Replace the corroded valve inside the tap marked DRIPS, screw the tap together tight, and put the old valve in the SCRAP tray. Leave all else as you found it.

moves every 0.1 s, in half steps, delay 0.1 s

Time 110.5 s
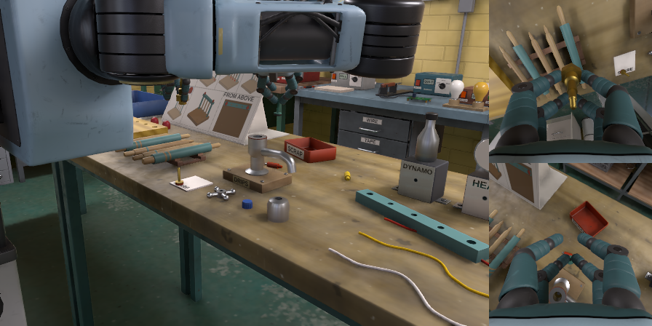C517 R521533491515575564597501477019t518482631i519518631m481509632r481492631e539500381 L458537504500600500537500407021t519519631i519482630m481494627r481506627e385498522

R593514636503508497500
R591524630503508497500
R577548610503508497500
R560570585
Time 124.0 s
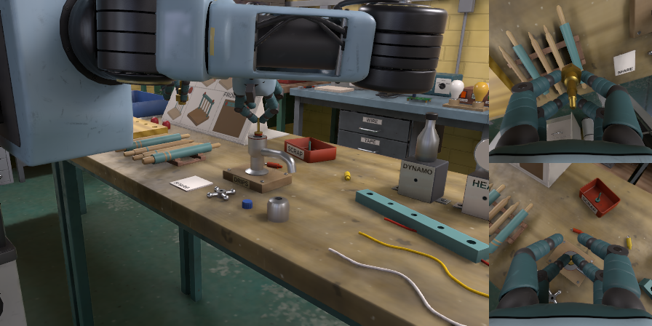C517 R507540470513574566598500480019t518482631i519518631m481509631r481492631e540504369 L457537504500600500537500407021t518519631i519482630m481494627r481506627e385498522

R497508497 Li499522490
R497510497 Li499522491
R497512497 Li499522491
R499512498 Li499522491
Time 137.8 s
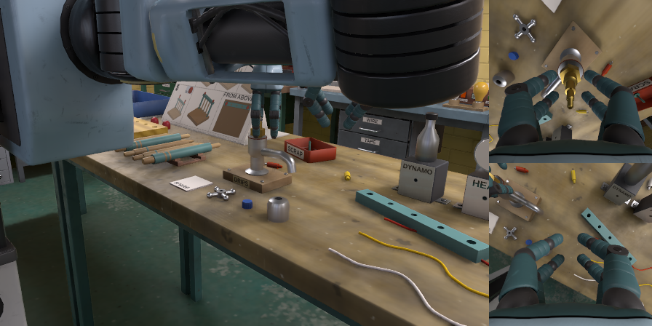C517 R537531419513591539595500469019t518482631i519518631m481518631r481482631e524498323 L511548467500600500503500600038t519527631i519473631m481473631r481526631e442499500

L485500520500350500500e487500513
L481498518502350499500e484496516
L477500513502348499500e483500517
L475498510500348500500e484502516
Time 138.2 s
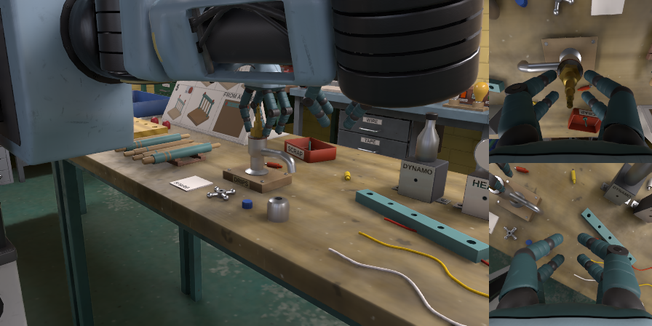C517 R537531419513591539595500469019t518482631i519518631m481518631r481482631e524498323 L510548471500600500429500570038t519527631i519473631m481473631r481526631e440499502

L474498506500348500500e486504514
L473498502500348500500e483500514
L475500498500348500500e485498513
L475500492500348500500
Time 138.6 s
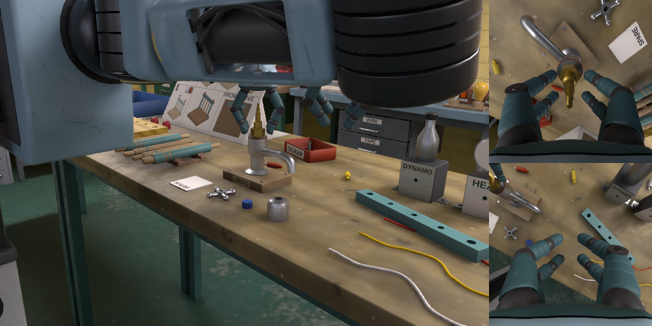C517 R537531419513591539595500469019t518482631i519518631m481518631r481482631e524498323 L506548472500600500400500495038t519527631i519473631m481473631r481526631e437499505

L479498487500348500500
L480498482500350500500
L483500480499352498500
L488500479499362498500e502500499
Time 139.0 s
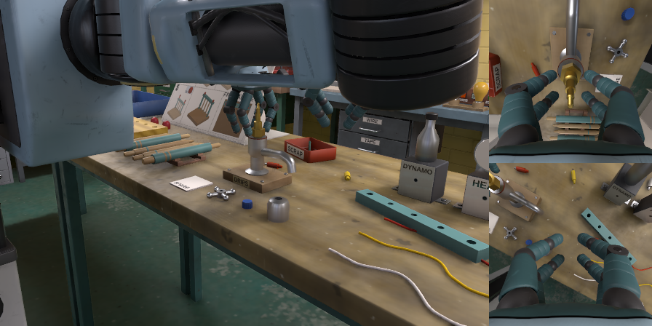C517 R537531419513591539595500469019t518482631i519518631m481518631r481482631e524498323 L503548470500600500436500423038t519527631i519473631m481473631r481526631e436499506

L492500484499386498500e502498499
L494500487500416500500e505496496
L496500493500450500500
hold
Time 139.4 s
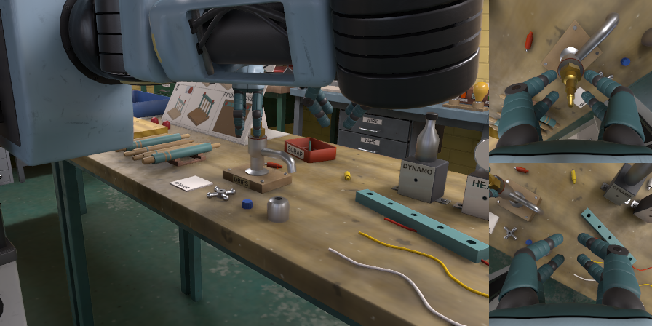C517 R537531419513591539595500469019t518482631i519518631m481518631r481482631e524498323 L502548468500600500496500400038t519527631i519473631m481473631r481526631e436499506

hold
hold
hold
hold
Lt500488500i500512500m500511500r500488500
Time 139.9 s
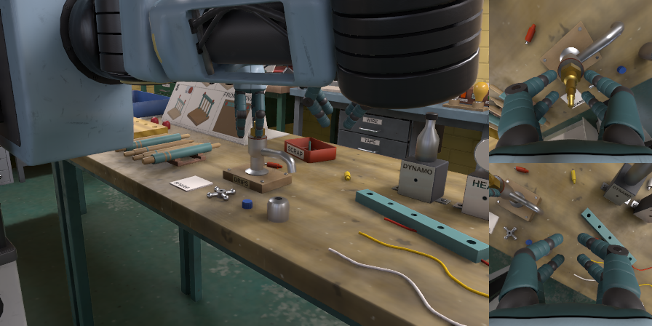C517 R537531419513591539595500469019t518482631i519518631m481518631r481482631e524498323 L502548467500600500507500400038t519527631i519473631m481473631r481526631e436499506

hold
Lt500488500i500512500m500511500r500488500
Lt500500499i500501500m500505500r500494500
Lt500498499i500503499r500499500
